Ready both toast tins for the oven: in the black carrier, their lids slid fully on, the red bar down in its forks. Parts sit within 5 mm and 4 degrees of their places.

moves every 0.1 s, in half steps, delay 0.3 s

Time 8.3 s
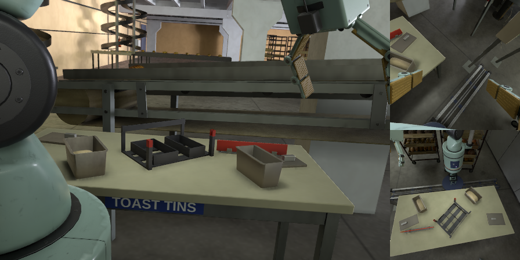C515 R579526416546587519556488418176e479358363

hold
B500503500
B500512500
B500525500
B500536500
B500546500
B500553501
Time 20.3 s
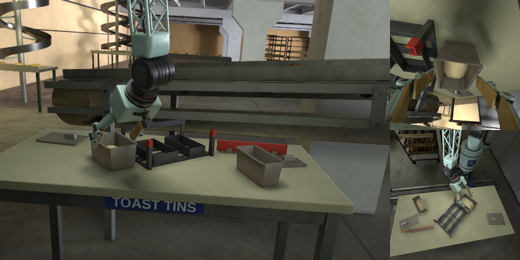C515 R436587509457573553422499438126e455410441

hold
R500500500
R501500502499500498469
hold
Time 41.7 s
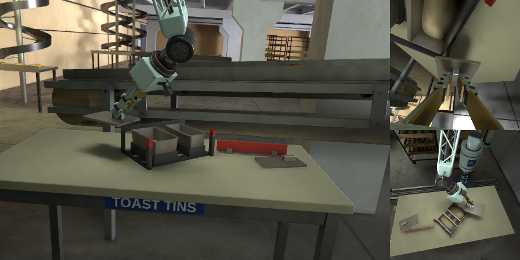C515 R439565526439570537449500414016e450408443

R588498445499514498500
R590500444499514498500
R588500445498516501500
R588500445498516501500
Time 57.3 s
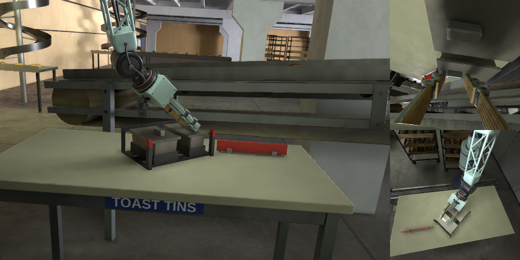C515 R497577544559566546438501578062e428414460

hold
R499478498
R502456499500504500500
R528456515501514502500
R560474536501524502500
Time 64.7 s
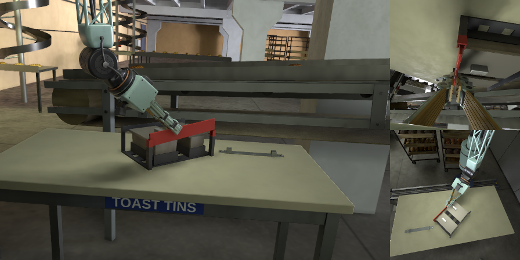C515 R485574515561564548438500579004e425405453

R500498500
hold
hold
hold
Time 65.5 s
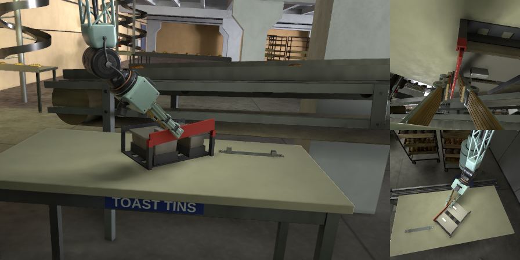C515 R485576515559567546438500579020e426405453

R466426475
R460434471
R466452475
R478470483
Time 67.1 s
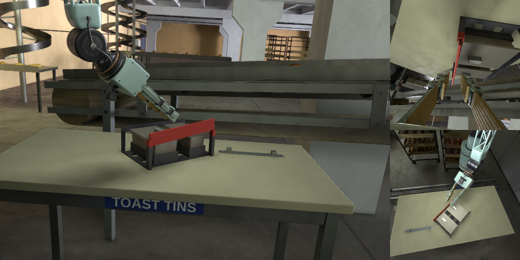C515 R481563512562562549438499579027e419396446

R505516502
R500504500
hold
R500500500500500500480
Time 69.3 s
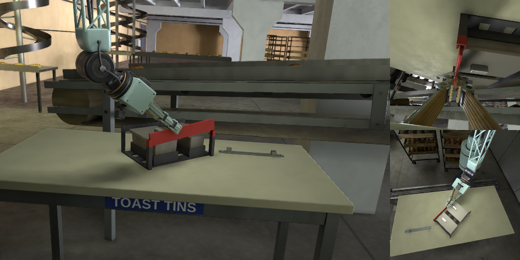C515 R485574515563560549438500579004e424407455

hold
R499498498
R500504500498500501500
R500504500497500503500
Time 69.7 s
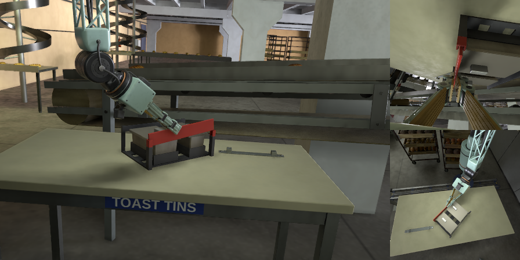C515 R484574514563560549438500579004e424406455

R500506500496500506500
R502506499496500506500
R503506501496500506500
R502504499
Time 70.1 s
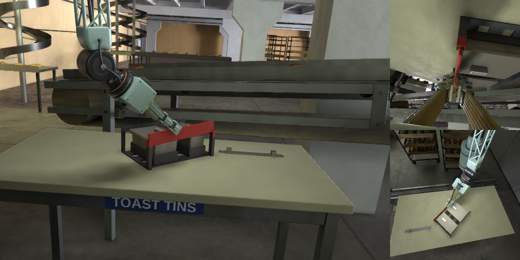C515 R485575515561563548439500579004e424406454

R500502500500498500500
hold
R500502500500500500500
hold
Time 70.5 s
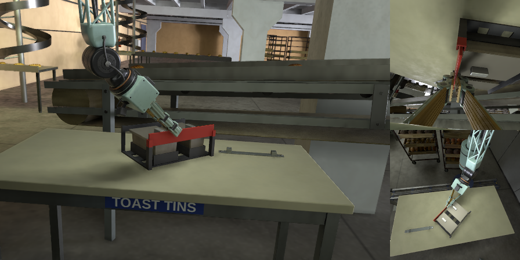C515 R485576515559566546438500579004e425404452

hold
R500498500500500500500
hold
hold
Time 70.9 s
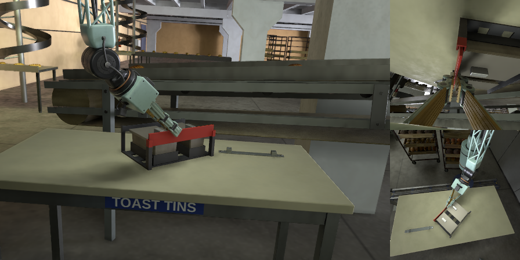C515 R485576515559567546438500579004e425405453

R501498502502500499500
hold
hold
hold
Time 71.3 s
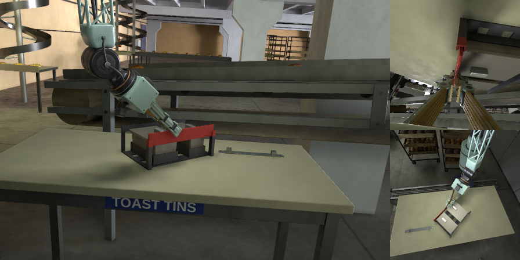C515 R485576515559566546438500579004e425405453

hold
R500498500502500499514
hold
R500500500500500500500
hold
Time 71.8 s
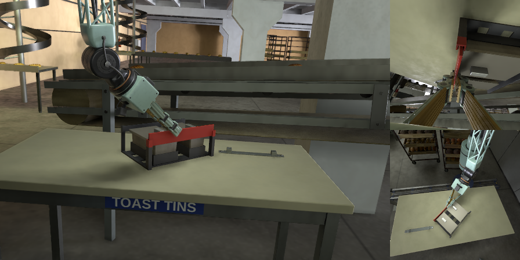C515 R485576515559566546438500579004e425405453

R499500498
hold
R499494498
R497480497498500501500
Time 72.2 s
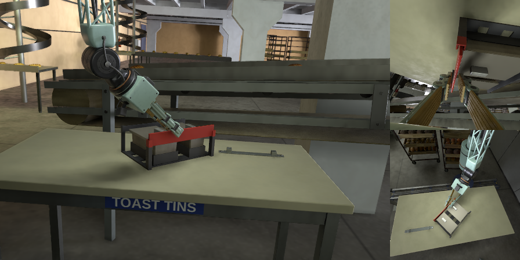C515 R485576515559566547438500579020e425405453

R490462491
R481440484
R472428479500500500540
R465426473
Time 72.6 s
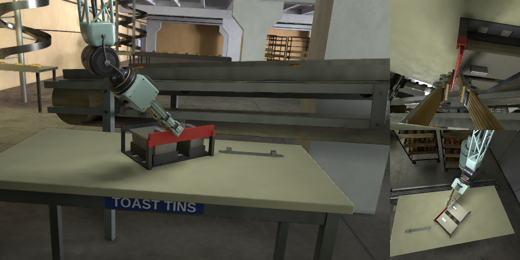C515 R485574515559566546438500579020e424403451

R462438470
R469456476
R481472484498500501500
R491488495
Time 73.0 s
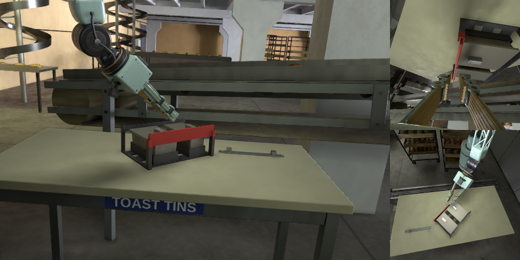C515 R479559510559566547438500579030e417390440

hold
hold
hold
hold
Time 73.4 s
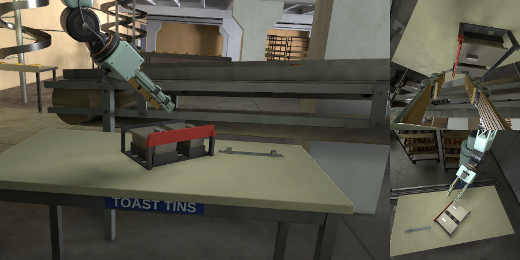C515 R474552506559567546438500578060e412384433

hold
hold
hold
hold
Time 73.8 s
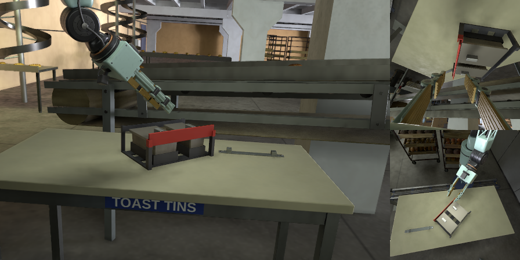C515 R474552506559567546438500579060e412384433

hold
hold
hold
hold
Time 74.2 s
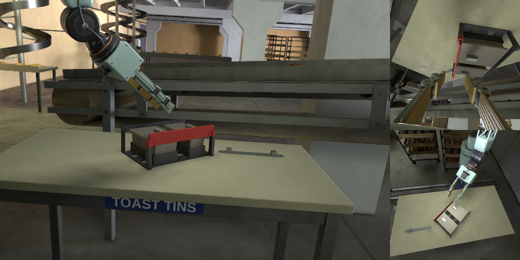C515 R474552506559567546438500579060e412384433

hold
hold
hold
hold
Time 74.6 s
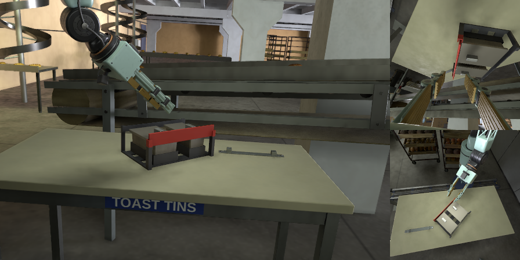C515 R474552506559567546438500579060e412384433

done
